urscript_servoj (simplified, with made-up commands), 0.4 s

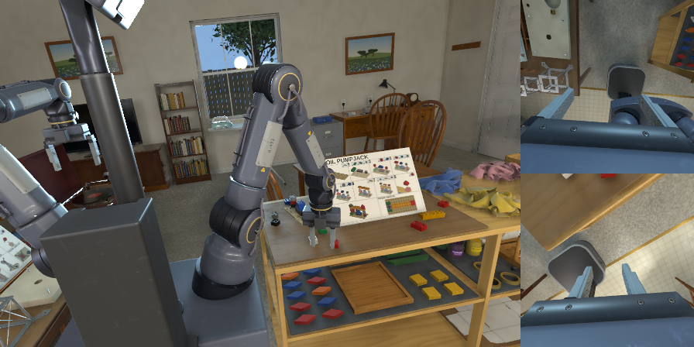R joints 44 5 -22 129 -13 28 -27, 167 -457 139, 0 -1 -100, -46 -89 0, 48. L joints -1 -2 9 88 -19 98 8, 353 273 462, 0 0 -100, 0 -100 0, 110. Torso joints 577. Base. Camera -572 -203 661, 94 -10 -33, -14 -98 -11
right: servoj([0.7701, 0.0889, -0.3845, 2.2590, -0.2334, 0.4851, -0.4791])
right: rq_move(143)
left: servoj([-0.0218, -0.0429, 0.1607, 1.5391, -0.3390, 1.7038, 0.1468])
left: rq_move(0)
set_torso([0.577])
set_base([0.000, 0.000, 0.0000])

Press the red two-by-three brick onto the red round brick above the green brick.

right: servoj([0.7694, 0.0889, -0.3842, 2.2591, -0.2340, 0.4855, -0.4778])
set_base([-0.036, -0.067, 0.0766])
